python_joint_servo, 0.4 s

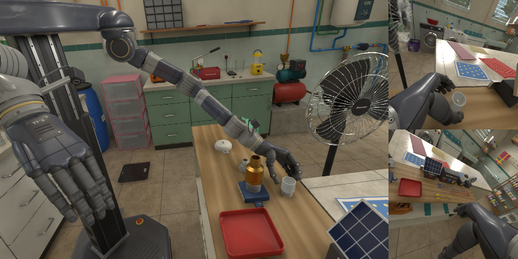R joints 57 60 -65 119 44 -97 40, 466 -219 273, 0 0 -100, 100 0 0, 96, tips 15 -12 123, 21 106 124, 4 106 125, -13 107 122, -28 104 102. L joints 42 55 -94 51 3 -16 131, 712 255 55, 54 -54 -64, -71 -71 1, 57, tips 15 -11 125, 21 -83 126, 4 -83 125, -12 -84 122, -27 -86 109. Torso joints 664. Base. Camera 774 -319 501, -53 73 -44, 83 56 -7
right.servo_j([0.993, 1.052, -1.141, 2.076, 0.772, -1.692, 0.697])
right.gripper.move(0.096)
right.move_thumb(0.015, -0.012, 0.123)
right.move_index(0.021, 0.106, 0.124)
right.move_middle(0.004, 0.106, 0.125)
right.move_ring(-0.013, 0.107, 0.122)
right.move_little(-0.028, 0.104, 0.102)
left.servo_j([0.735, 0.958, -1.648, 0.897, 0.054, -0.273, 2.286])
left.gripper.move(0.057)
left.move_thumb(0.015, -0.011, 0.125)
left.move_index(0.021, -0.083, 0.126)
left.move_middle(0.004, -0.083, 0.125)
left.move_ring(-0.012, -0.084, 0.122)
left.move_little(-0.027, -0.086, 0.109)
torso.move(0.664)
base.move(0.000, 0.000, 0.000)

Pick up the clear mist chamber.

right.servo_j([0.993, 1.052, -1.141, 2.077, 0.772, -1.693, 0.698])
left.servo_j([0.680, 0.933, -1.598, 0.835, 0.017, -0.259, 2.296])
left.gripper.move(0.058)
